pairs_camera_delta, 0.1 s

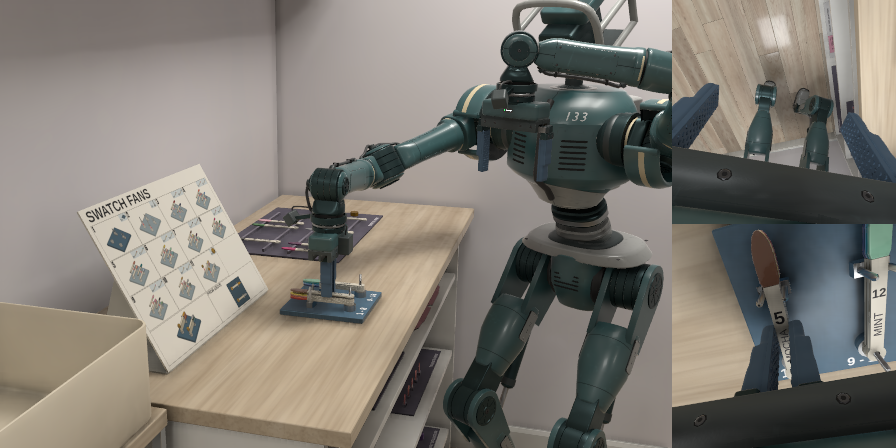R -15 128 1605, -1 96 26, 29 -25 92, 11. L 312 -97 1459, 0 96 26, -72 -19 67, 110. Base. Camera 1399, 0 -96 -26

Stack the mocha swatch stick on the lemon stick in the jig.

R: position x=+0 y=+1 z=+0 grip=+13 | L: position x=+0 y=+0 z=+0 | base forward=+0 left=+0 turn_left=+0.0
